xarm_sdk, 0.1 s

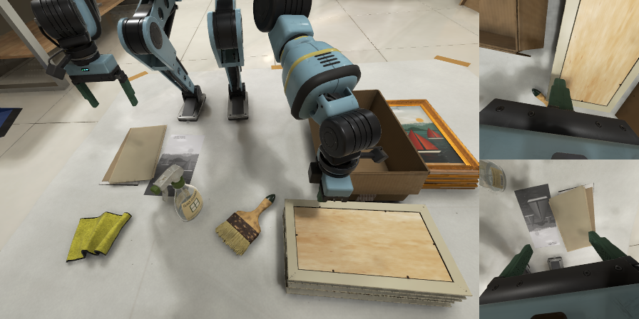R 341 -201 281, 0 0 -100, 0 -100 0, 110. L 559 361 137, -1 0 -100, 100 -4 -1, 0. Camera 837 215 604, -65 -10 -76, -6 99 -8
right.set_servo_cartesian([341.1, -201.4, 281.2, -180.0, 0.2, 0.1])
right.set_gripper_position(850)
left.set_servo_cartesian([559.2, 360.8, 137.4, -179.7, -0.2, 87.9])
left.set_gripper_position(0)

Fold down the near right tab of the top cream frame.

right.set_servo_cartesian([341.2, -201.3, 266.4, -180.0, 0.2, 0.0])
left.set_servo_cartesian([559.7, 360.5, 122.7, -179.7, -0.2, 87.9])
left.set_gripper_position(2)
